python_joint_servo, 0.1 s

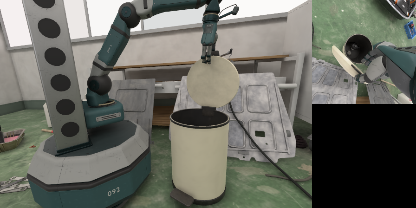R joints 39 26 64 98 119, 491 -316 592, 47 30 -83, -80 -25 -54, 46, tips 15 16 124, 21 77 126, 4 77 125. Torso joints 17. Camera -90 -776 555, 50 83 -23, 85 -53 -6
arm.servo_j([0.675, 0.455, 1.109, 1.719, 2.075])
arm.gripper.move(0.046)
arm.move_thumb(0.015, 0.016, 0.124)
arm.move_index(0.021, 0.077, 0.126)
arm.move_middle(0.004, 0.077, 0.125)
torso.move(0.017)

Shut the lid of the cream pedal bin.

arm.servo_j([0.738, 0.323, 1.307, 1.596, 2.078])
arm.move_index(0.021, 0.078, 0.126)
arm.move_middle(0.004, 0.076, 0.125)
